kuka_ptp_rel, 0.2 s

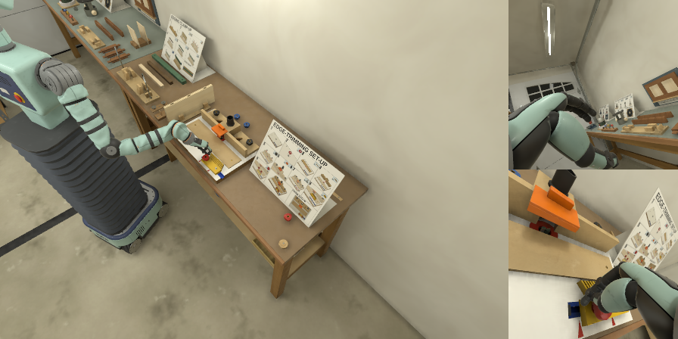R joints -13 25 31 89 26 -70 59, 252 -624 65, 0 0 -100, 42 -91 0, 0, tips 11 51 98, 18 35 102, 6 56 104. L joints -30 18 46 106 102 -23 -35, 255 619 251, 78 14 -61, -46 -54 -71, 60, tips 12 -3 104, 18 -76 105, 4 -76 105. Torso joints 407. Base. Camera -480 -1295 1182, 54 28 -80, 46 -89 0

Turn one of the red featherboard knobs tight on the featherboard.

R: PTP_REL {A1 0.03, A2 -0.03, A3 -0.01, A4 0.02, A5 -0.04, A6 -0.06, A7 0.03}
R: SET_thumb({thumb_x -3.1, thumb_y -12.2, thumb_z 9.9})
R: SET_index({index_x 3.0, index_y 7.3, index_z 3.1})
R: SET_middle({middle_x 0.5, middle_y 7.6, middle_z 3.6})
L: PTP_REL {A1 0.07, A2 0.03, A3 -0.03, A4 -0.10, A5 -0.03, A6 0.01, A7 -0.02}
L: GRIP(60.6)
